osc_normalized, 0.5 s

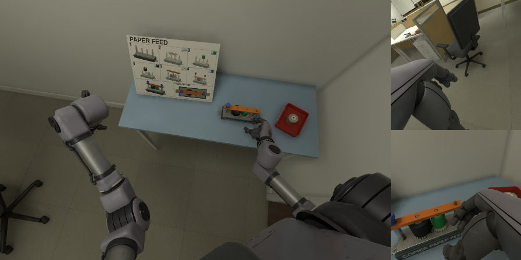R 320 -394 93, 62 14 -77, 22 -98 0, 34, tips 15 22 124, 23 72 126, 5 72 125, -11 40 66, -27 38 60. L 578 219 239, 14 -1 -99, -3 -100 0, 96, tips 15 12 123, 26 -105 124, 5 -106 125, -16 -106 122, -40 -102 103. Base. Camera 205 -27 887, 27 -16 -95, -51 -86 0

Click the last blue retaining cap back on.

[-0.108, -0.030, -0.244, 0.002, -0.006, -0.111, 0.28, 0.000, 0.000, 0.000, 0.000, 0.000, 0.000, 0.000, 0.000, 0.000, 0.000, 0.000, 0.000, 0.000, 0.000, 0.000, 0.000, 0.000, 0.000, 0.000, 0.000, 0.000, -1.00, 0.000, 0.000, 0.000, 0.000, 0.000, 0.000, 0.000, 0.000, 0.000, 0.000, 0.000, 0.000, 0.000, 0.000, 0.000, 0.000, 0.000, 0.000]
